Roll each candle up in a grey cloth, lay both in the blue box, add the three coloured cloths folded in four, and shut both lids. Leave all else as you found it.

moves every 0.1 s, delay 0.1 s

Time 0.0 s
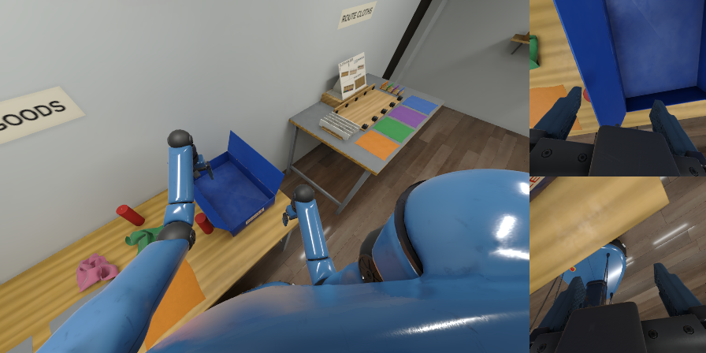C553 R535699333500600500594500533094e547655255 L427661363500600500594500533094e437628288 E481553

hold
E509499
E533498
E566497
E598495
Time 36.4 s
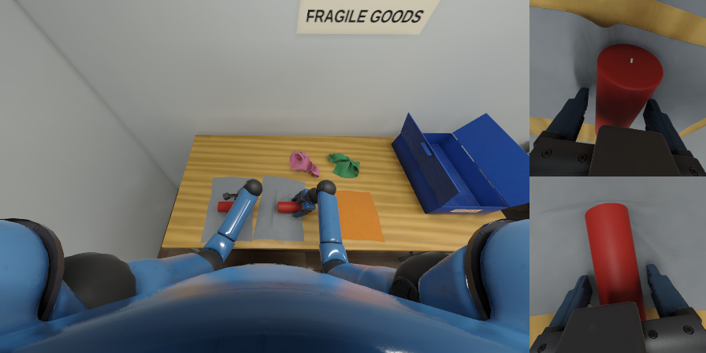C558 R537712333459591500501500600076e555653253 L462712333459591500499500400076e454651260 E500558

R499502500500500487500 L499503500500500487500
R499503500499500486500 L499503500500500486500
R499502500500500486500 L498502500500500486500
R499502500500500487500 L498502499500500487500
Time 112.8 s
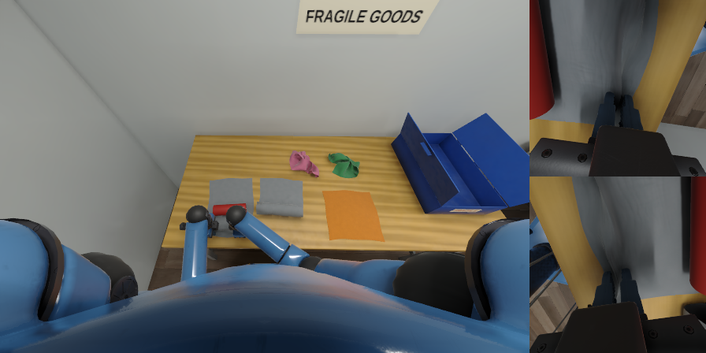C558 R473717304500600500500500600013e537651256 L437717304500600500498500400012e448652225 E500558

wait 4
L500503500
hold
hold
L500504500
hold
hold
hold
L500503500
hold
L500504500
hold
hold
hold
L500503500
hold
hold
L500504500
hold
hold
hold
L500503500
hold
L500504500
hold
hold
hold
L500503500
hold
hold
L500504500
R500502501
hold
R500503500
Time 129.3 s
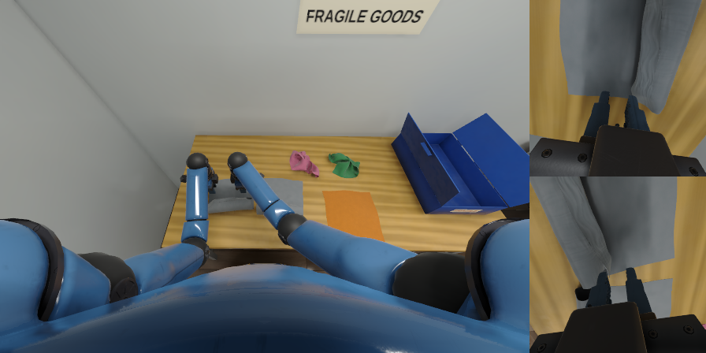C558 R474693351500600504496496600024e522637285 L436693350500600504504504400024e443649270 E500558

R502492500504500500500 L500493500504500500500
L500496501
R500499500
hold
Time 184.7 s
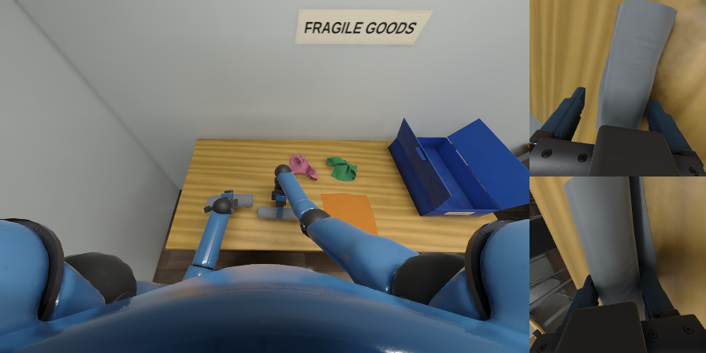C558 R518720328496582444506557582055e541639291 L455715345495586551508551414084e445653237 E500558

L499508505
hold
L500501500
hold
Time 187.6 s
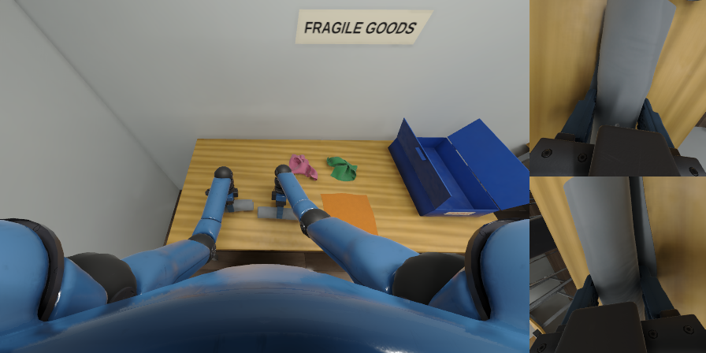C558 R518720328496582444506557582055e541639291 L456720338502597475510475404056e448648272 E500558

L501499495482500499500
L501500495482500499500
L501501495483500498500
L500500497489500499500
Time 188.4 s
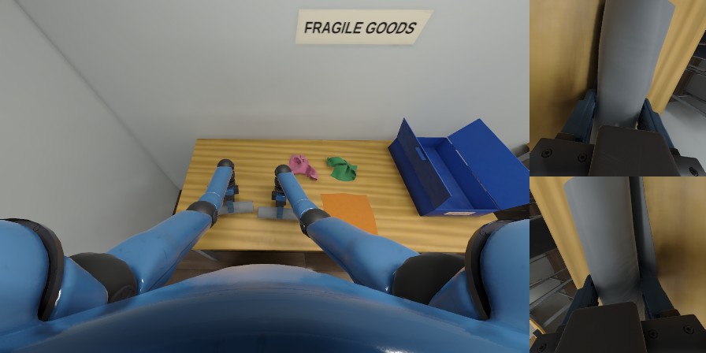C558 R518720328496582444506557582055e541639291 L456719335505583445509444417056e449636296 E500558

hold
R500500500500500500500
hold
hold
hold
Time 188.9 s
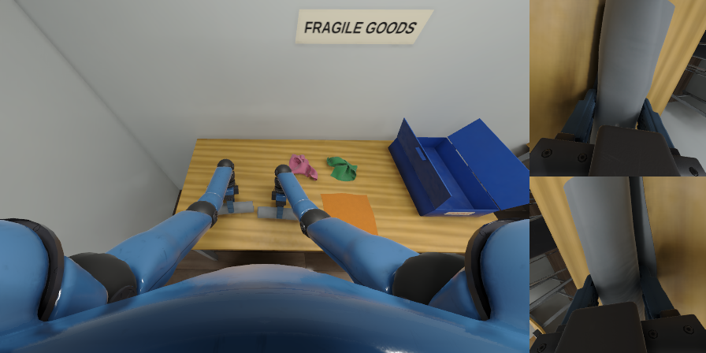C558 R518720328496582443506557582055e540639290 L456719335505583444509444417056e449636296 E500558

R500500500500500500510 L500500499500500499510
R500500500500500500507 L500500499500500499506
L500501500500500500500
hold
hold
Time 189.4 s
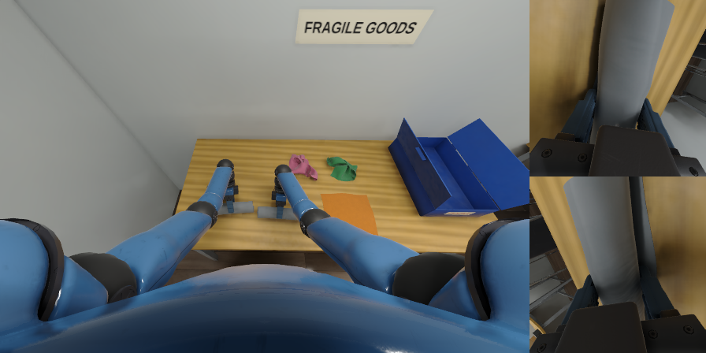C558 R518720328496582443506557582055e540639290 L456719335505583444508444417056e449636296 E500558

hold
R500502500500500500512 L500500500500500500512
R500502500505500499500 L500499499504500500500
R500502499513501499500 L500498498510500500500
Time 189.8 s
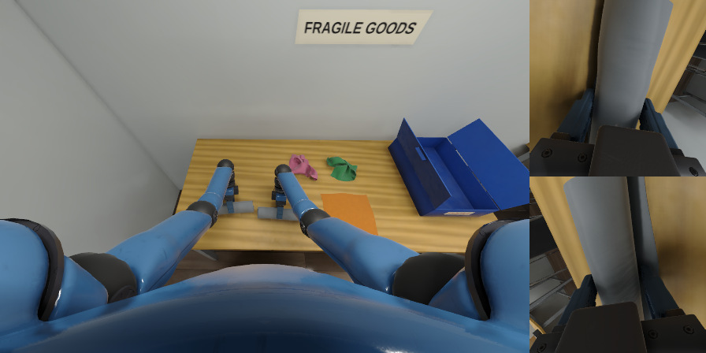C558 R518719328496582444506557582062e540639291 L456720335505583445508444417062e449636296 E500558

R500500497518501499524 L500497495514500501524
R500498496519500498500 L500496495516500502500
R500498497519500498500 L500497497516500502500
R500498499518500499500 L501499500516500501500
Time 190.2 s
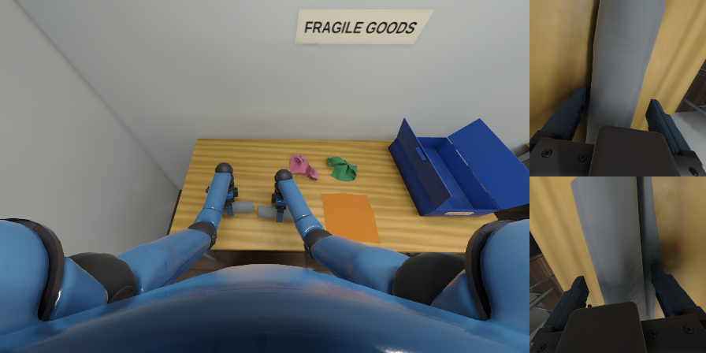C558 R518719327497593464508536593086e544648274 L456718334504592461509461408086e448646279 E500558

R500499502518500499500 L501500501515500501500
R500500503518500498500 L500500502515500501500
R501500502519500498500 L499500503516500502500
R501500502519500499500 L499501502516500502500
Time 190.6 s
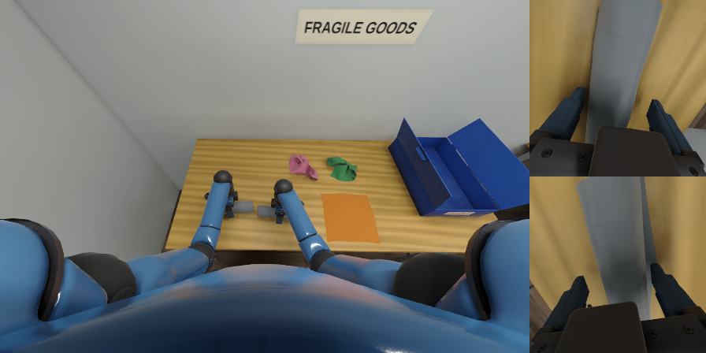C558 R518719327500600491508509599086e548652258 L456718334502599484510484402086e448651264 E500558

R500500503519500499500 L500501502516500501500
R500501504518500499500 L500501504516500501500
R500501505518500498500 L500501505516500502500
R500501505519500498500 L499502505516500502500
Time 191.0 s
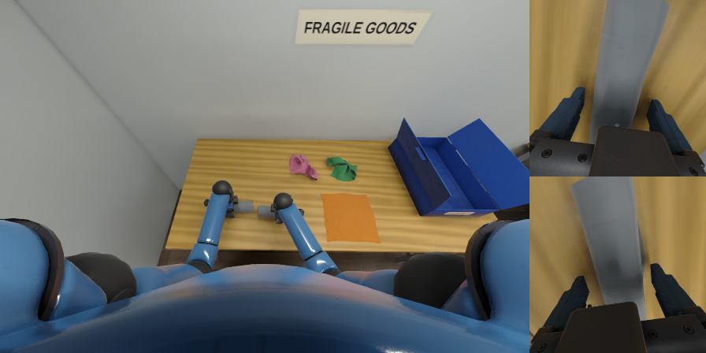C558 R518719329501598519508481598086e552653246 L456718336500600509510509401086e447653252 E500558

R500500504519499499500 L499502504516500501500
R500500503518499499500 L500501503516500501500
R500501502514500499486 L501501502512500501486
R500502500 L500504501506500501500
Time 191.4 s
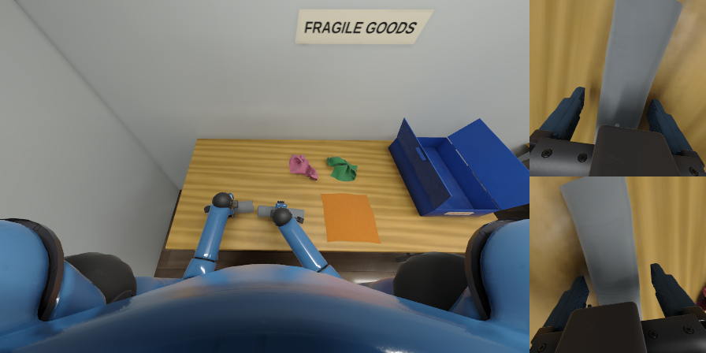C558 R519720331504589546507454588086e558653237 L456719337497595532510533406086e446653240 E500558

R501505500502500500476 L500505500502500500476
R501507499 L500505499
R500505501
hold
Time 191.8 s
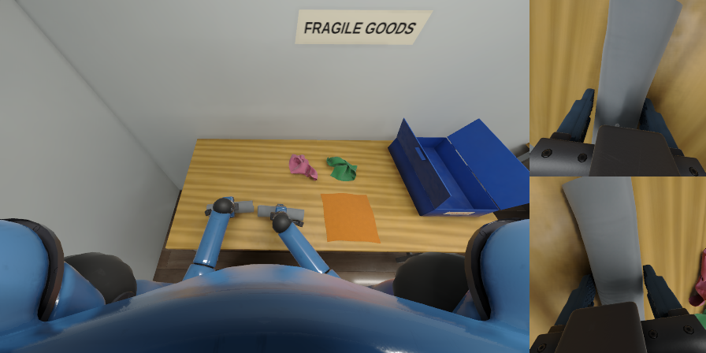C558 R519720331504586551507448585062e559653235 L456721337497593538509538408062e445653238 E500558

hold
R500501500500500500483 L500500499500500500483
L499500500
hold
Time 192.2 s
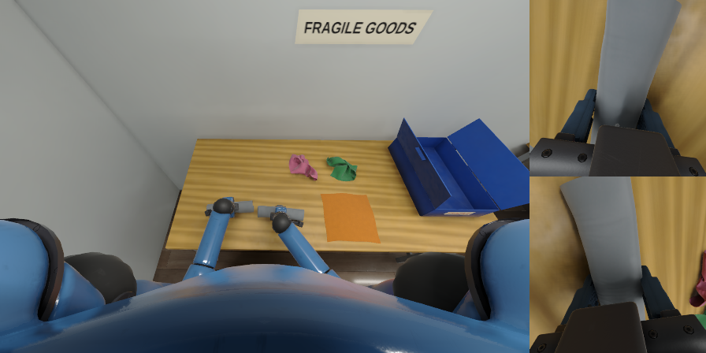C558 R518721331504586551507448585056e559653235 L456721337497593538509538408055e445653237 E500558

R500501500
R500501500499501500500 L500500500499500500500
R500500500492501500500 L500498500494500500500
R500500499485500501500 L500497499489500499500
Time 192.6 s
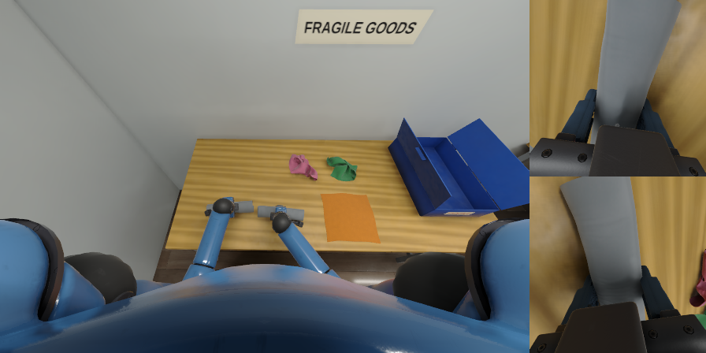C558 R518721330504586551507449585056e559653235 L456721337497593537509537408055e445653238 E500558

R500500499482500502500 L500498499486500498500
R500500499482500501500 L500499500486500499500
R500500498482500501500 L501499499487500499500
R500500498482500501500 L501498498487500499500
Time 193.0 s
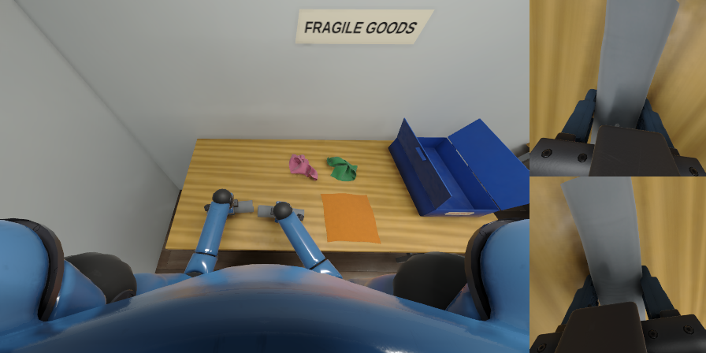C558 R519721330502596529508471595056e554653242 L456721336499598519510519402055e447653246 E500558

R500500498482500501500 L500497498486500499500
R500500498482500501500 L500498499486500499500
R500500498482500501500 L500499499487500498500
R500500498483500501500 L500498499488500498500
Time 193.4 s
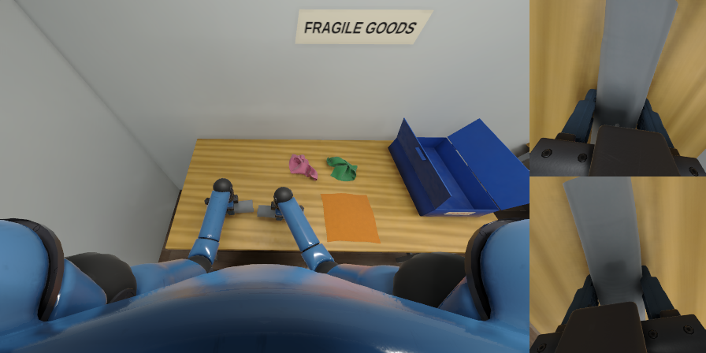C558 R518721329500600502508498600056e549653255 L456720336500600498510498401055e448652258 E500558

R501500498489500500500 L500498499492500500500
hold
hold
hold
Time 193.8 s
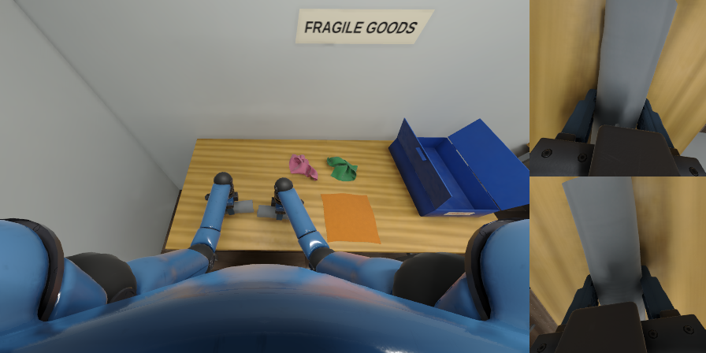C558 R519720329499599486508515599056e547651262 L456720335501599486510486402055e448651264 E500558

R500500499
hold
hold
R501494500501500500500 L500496500
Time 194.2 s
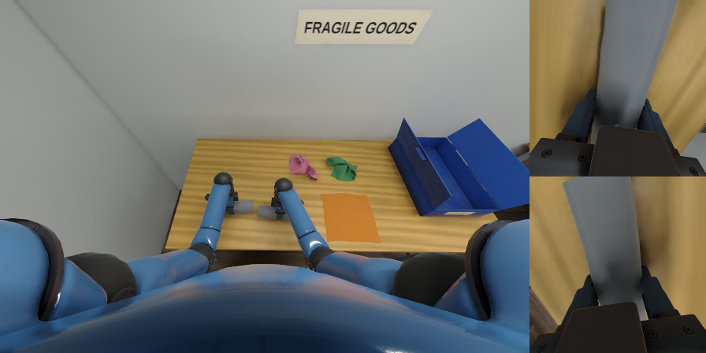C558 R518720329499599486508514599056e547651263 L456720336501599486510486401055e448651265 E500558

R502486500502499500500 L500491500501500500500
R504478499504499500500 L500485499502500500500
R505470499505499500500 L500482498503501500500
R510470497505498499500 L500480498503501500500
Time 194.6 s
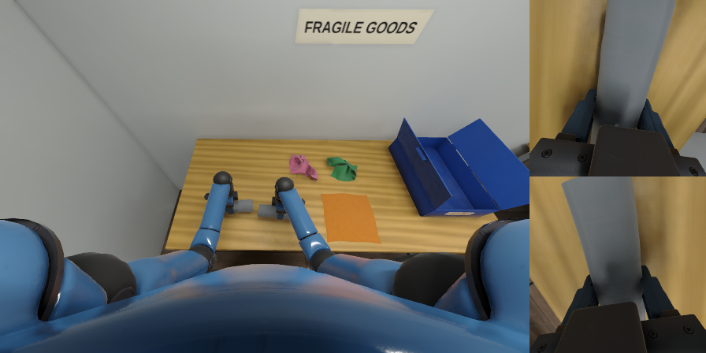C558 R519715328499599489507511599056e548652259 L456717335501599488510488401055e448651263 E500558

R516474495506498499500 L500480499503501500500
R522479492506499500500 L500481498503501500500
R526483491506499500500 L500483495503501501500
R528485490506499500500 L500484492504501501500
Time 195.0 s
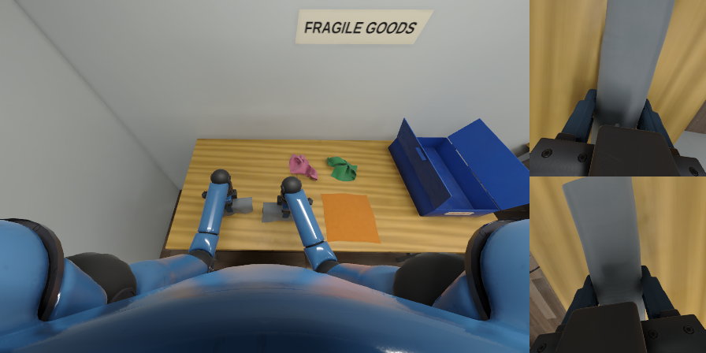C558 R526704327500600498505502600056e551653252 L456709335501600492508492401055e448652260 E500558

R528485489506499499500 L500484490505502500500
R528486489505499499500 L500485487506502500500
R529487489505499499500 L500486487506502500500
R530489489505499500500 L501487487505502500500
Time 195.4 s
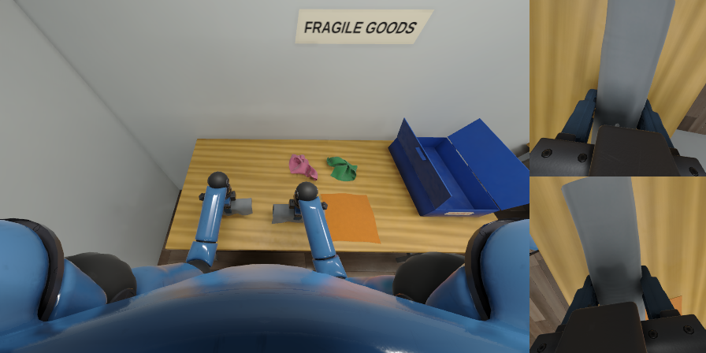C558 R538698322500600506503494600056e554653241 L456703331500600500506500400055e447653252 E500558

R530491490504499500500 L501487487505501500500
R531493490 L500487487505501500500
R531495489502500499500 L500489486505502500500
R531496489502500499500 L500491485504502501500
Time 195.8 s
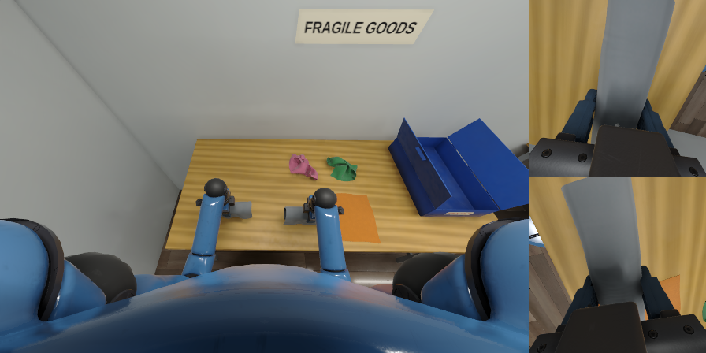C558 R552695318500599512502488599056e554653233 L456697325501600508504508400055e446653243 E500558

R531496489 L500492483503501501500
R531495488502499500500 L500493482503501500500
R532495488 L499494482503501500500
R531495489502500499500 L499495482502501500500
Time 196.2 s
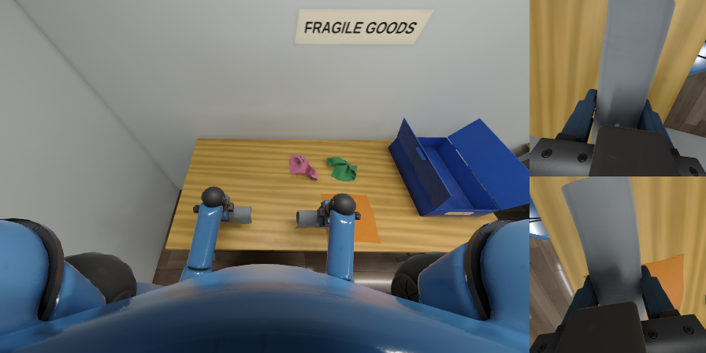C558 R565694313500599515501485599056e551652227 L456694318500599513501513401055e444653233 E500558

R531496489 L500495482502501500500
R526497491501500499500 L500495485502501500500
R519497494 L500496489
R510497497 L500497494501501500500
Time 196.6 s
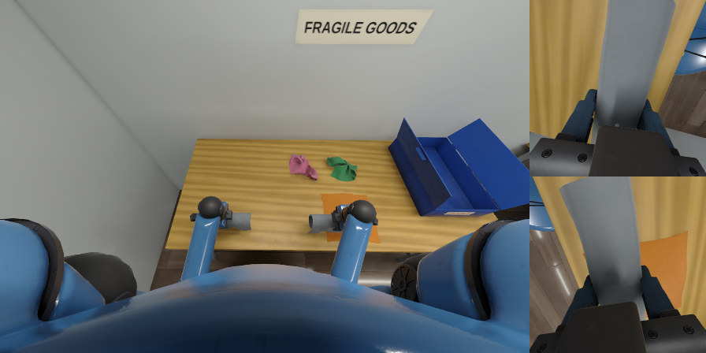C558 R578692309500599517501483599056e547652227 L456692311500599517500517401055e443652224 E500558

R504498499
hold
hold
hold
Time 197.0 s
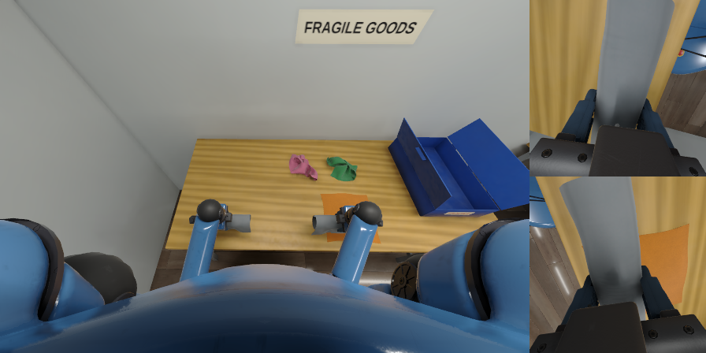C558 R581692308500599517501483599056e546652228 L456692309500598518499518402055e442651222 E500558

hold
hold
hold
hold
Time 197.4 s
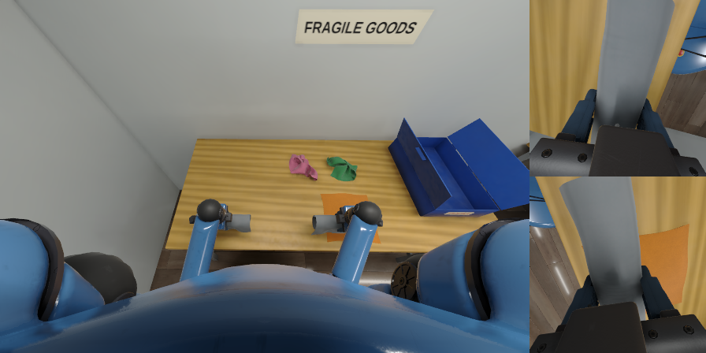C558 R581692308500599517501483599056e546652228 L456692309500598518499518402055e442651222 E500558

hold
hold
hold
hold
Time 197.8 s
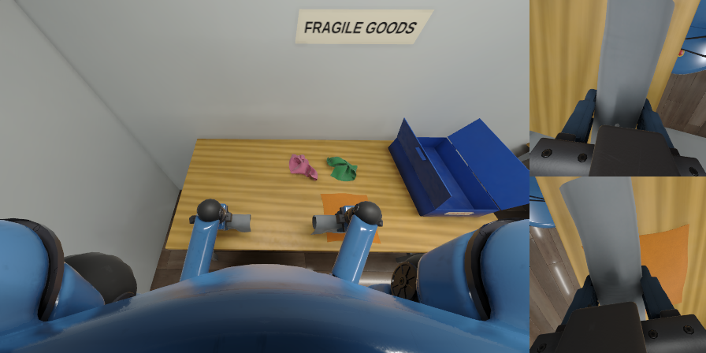C558 R581692308500599517501483599056e546652228 L456692309500598517499517402055e442651222 E500558

hold
B500499500
B500497500
B500493500
B500488499
B500484499
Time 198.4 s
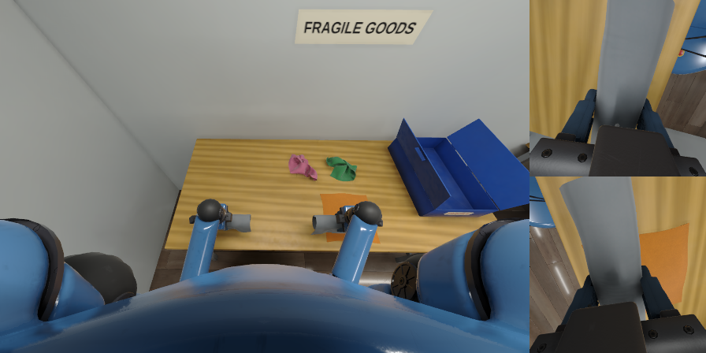C558 R582692308501599517501483599056e547652228 L457692309500598518499518402055e443651222 E500558

B500481499
B499478499
B499474499
B500470499
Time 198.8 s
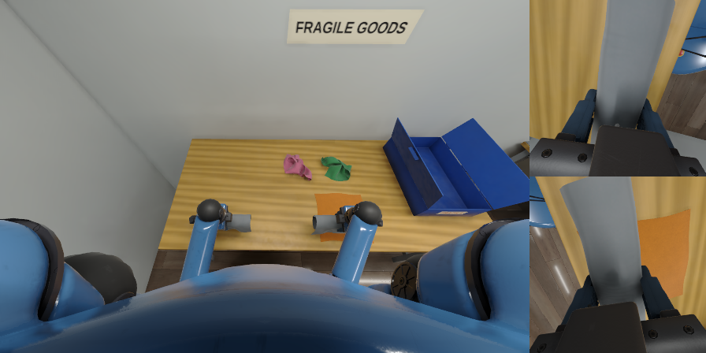C558 R581692308501599517501483599056e546652228 L456692309500598517499517402055e442651222 E500558

B500467499
B499464499
B499461498
B500458498
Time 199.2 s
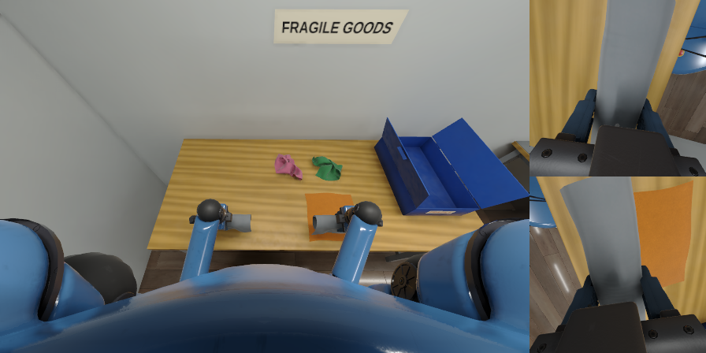C558 R581692308501599517501483599056e547652228 L456692309500598517499517402055e443651222 E500558

B500456498
B499453498
B499451498
B499448498
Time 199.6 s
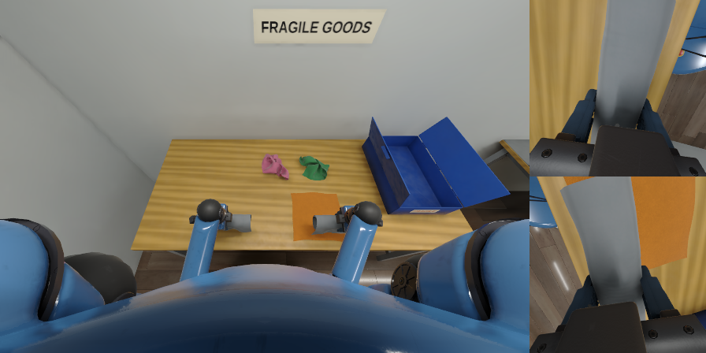C558 R581692308501599517501483599056e546652228 L456692309500598517499517402055e443651222 E500558

B499446498
B499445498
B499444498
B499442497
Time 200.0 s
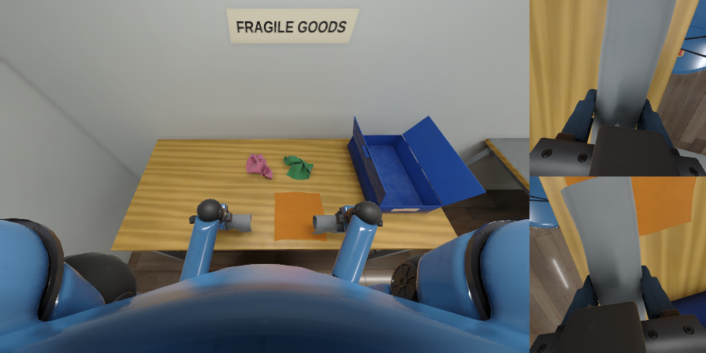C558 R581692308500599517501483599056e546652228 L456692309500598518499518402055e442651222 E500558

B499441497
B500441498
B499441498
B499440497
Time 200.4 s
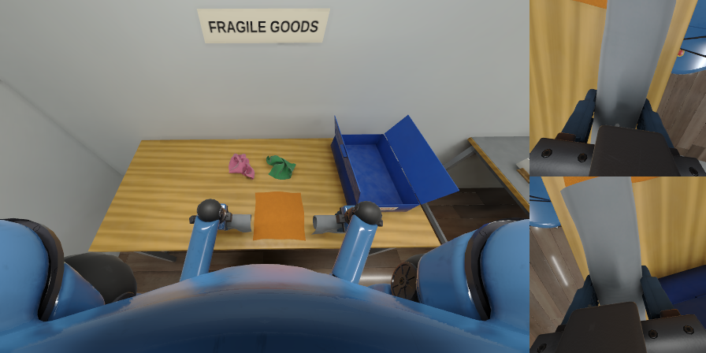C558 R581692308500599517501483599056e546652228 L456692309500598518499518402055e442651222 E500558

B499439497
B499440498
B499441498
B499442497
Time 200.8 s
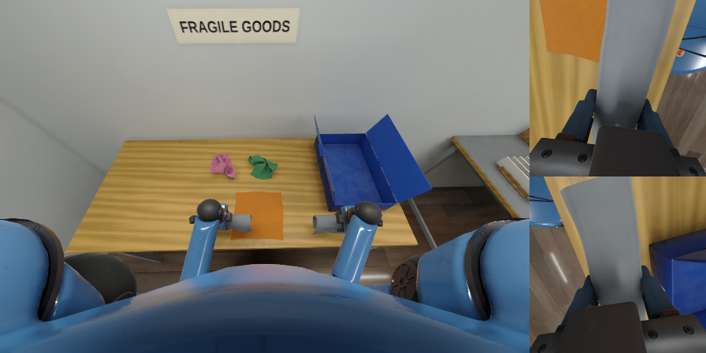C558 R581692308500599517501483599056e546652228 L456692309500598517499517402055e442651222 E500558

B499442497
B499443498
B500445498
B500447498
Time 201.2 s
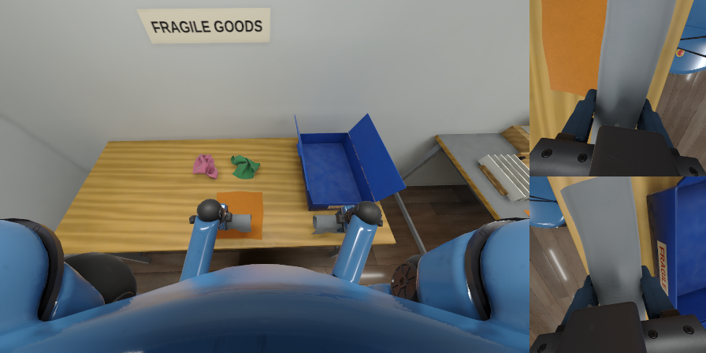C558 R581692308500599517501483599056e546652228 L456692309500598517499517402055e442651222 E500558

B499449498
B499451498
B499453498
R499498499501500500500 B499456498
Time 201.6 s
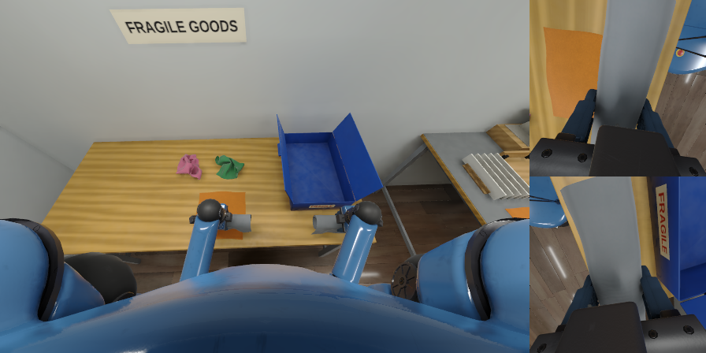C558 R581692308500599517501483599056e546652228 L456692309500598517499517402055e442651222 E500558

B499459498
B500462498
B500464499
B500467499
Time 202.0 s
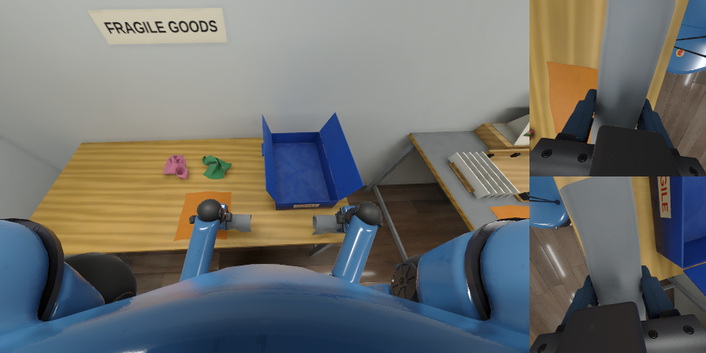C558 R581692308500598518501482598056e545652228 L456692310500598518499518402055e442651222 E500558

B499471499
B499475499
B499478499
B500482499
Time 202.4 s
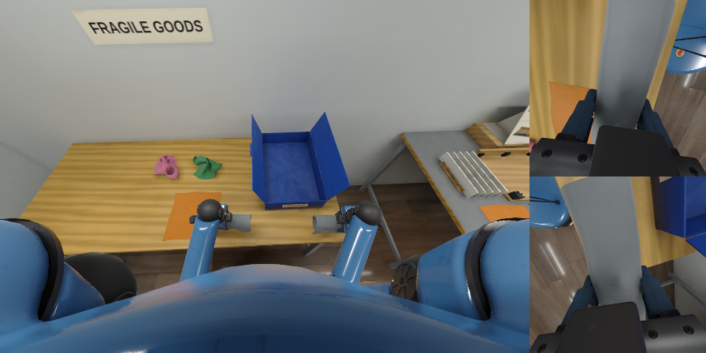C558 R581692308500598518501482598056e545652227 L456692309500598517499517402055e442651222 E500558

B500486499
B500489499
B500493500
hold
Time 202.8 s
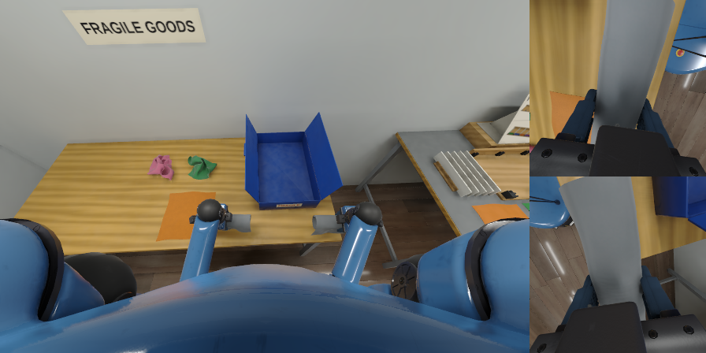C558 R581692308500598518501482598056e546652228 L456692309500598518499518402055e442651222 E500558

hold
hold
hold
R500498500
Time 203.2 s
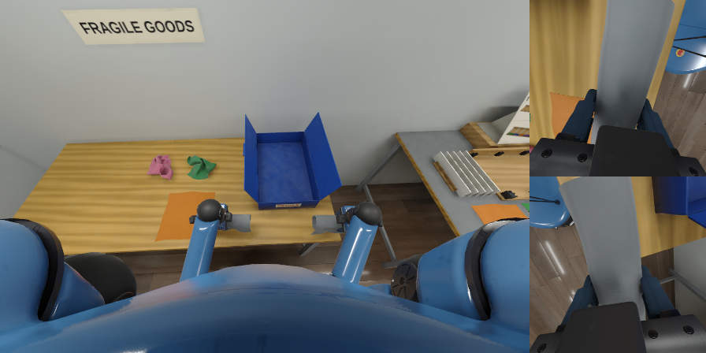C558 R581692308500598518501482598056e546652228 L456692309500598518499518402055e442651222 E500558

Re501505501 L501498500e500505501
Re501510503 Le500510503
R500498499e502514504 Le501514504
Re502516505 Le501516505
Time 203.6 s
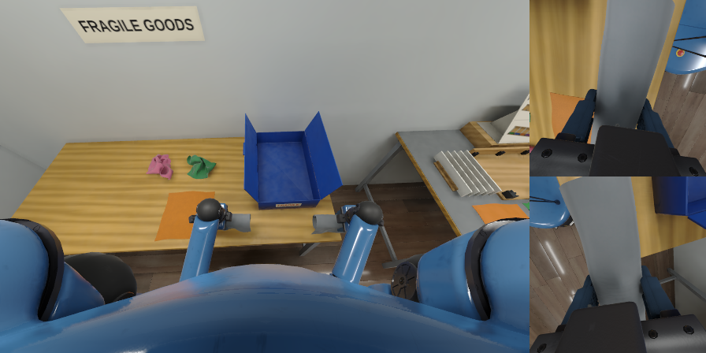C558 R581690308500598518501482598056e546652228 L456690309500598518499518402055e442651223 E500558

Re503519506 L499498499e501519506
Re504520507 Le501520507
Re504521508 Le501521508
Re504520508 Le502520509
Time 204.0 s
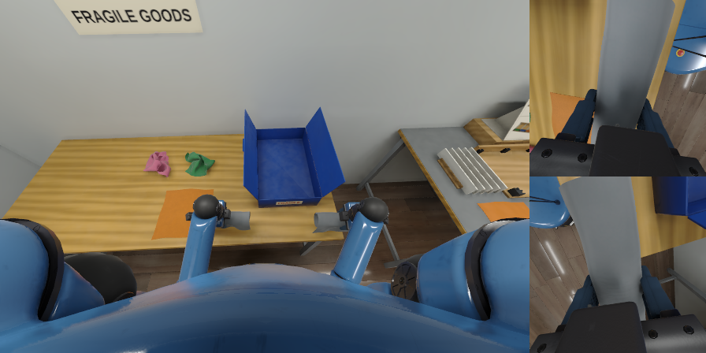C558 R581682308500598518501482598056e547652230 L456682309500598518499518402055e443652225 E500558

Re504518508 Le502518509
R500499500e503514507 L500499500e501515508
Re503511505 Le501511506
hold
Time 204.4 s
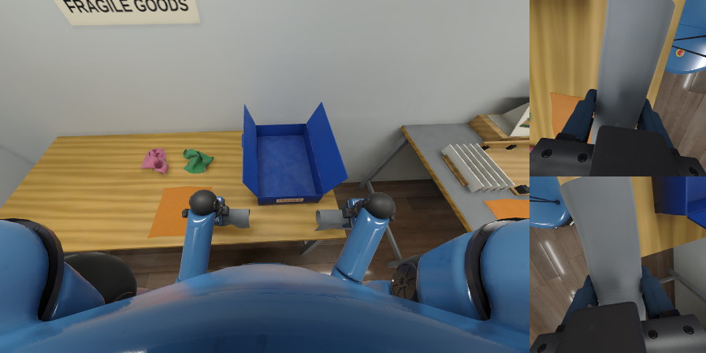C558 R581675308500598518501482598056e549653233 L456675309500598518499518402055e443652228 E500558

hold
hold
L500500499
hold
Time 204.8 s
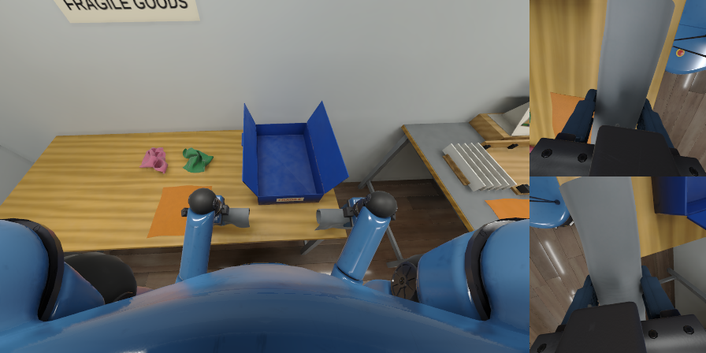C558 R581674308500598518501482598056e549653234 L456674310500598518499518402055e443652229 E500558

hold
R501499499 L508498500501500500500
R503499499 L516497501502499500500
R504499500501500500500 L524495502504499500500
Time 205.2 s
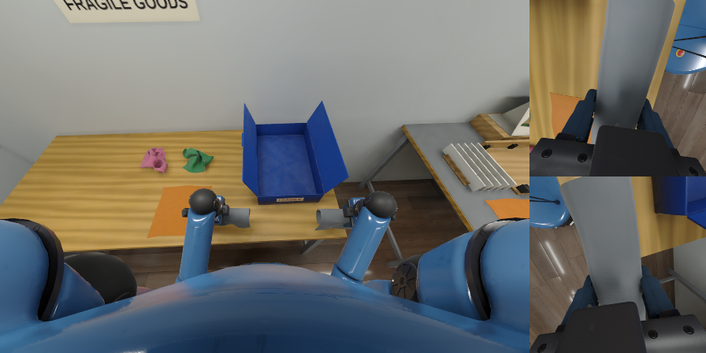C558 R581674308500598518501482598056e549653234 L458674309500598518499518402055e443652229 E500558

R505499500 L530494502505498500500
R505499500 L532494502505498500500
R505499500501499500500 L532495502505499500500
R505498500 L532495502505499499500
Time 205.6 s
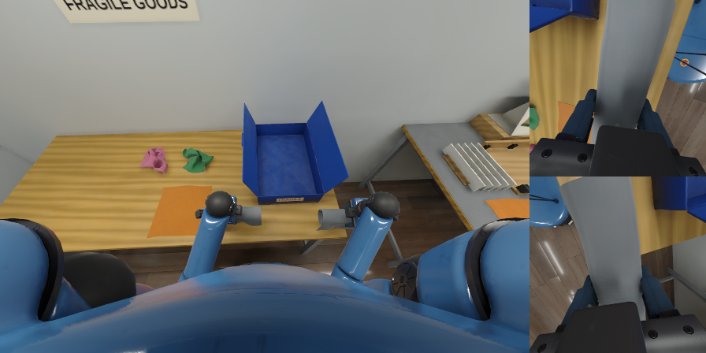C558 R583674308500598519501481598056e549653235 L470672311499597524501524403055e441653232 E500558

R505498500501500500500 L532494502505498499500
R505498500501500500500 L532494503504498500500
R505499499 L532495503504499500500
R505499499501500500500 L532495504503499499500
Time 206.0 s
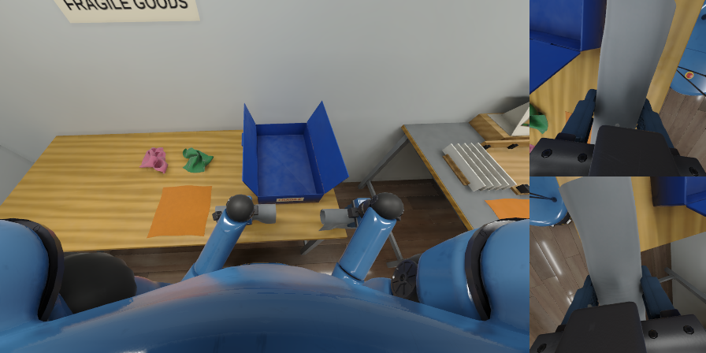C558 R586674308500598520500480598056e549653235 L484670312498595531504531405055e443653238 E500558

R505499500 L531495504502499499500
R505498500501499500500 L532495505502500500500
R505498500 L532496506
R505499499501500500500 L532496507
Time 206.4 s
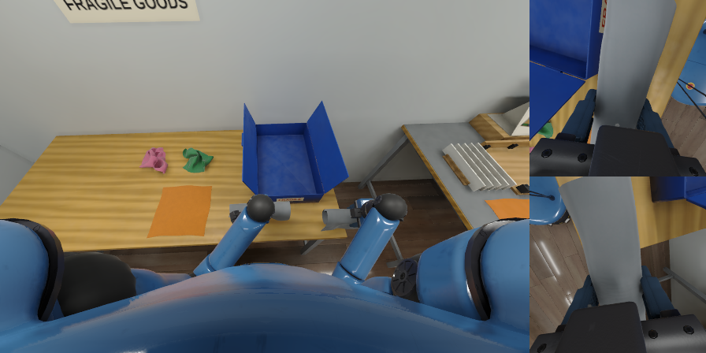C558 R588674308500598521499479598056e549653236 L498669314498594535505535406055e449653246 E500558

R505499499 L531496507
R505499500501499500500 L531496506501500500500
R505498500 L531496506
R505498499501500499500 L532496506
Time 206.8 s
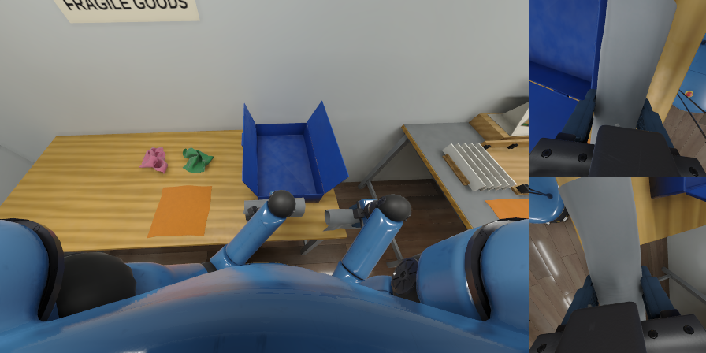C558 R590674308499598522499478597056e549653237 L512668317498593536504536407055e459652253 E500558

R505499499 L532496506501500499500
R505499499501500500500 L531495506
R505498500 L529495508501500500500
R505498500501499500500 L524496512
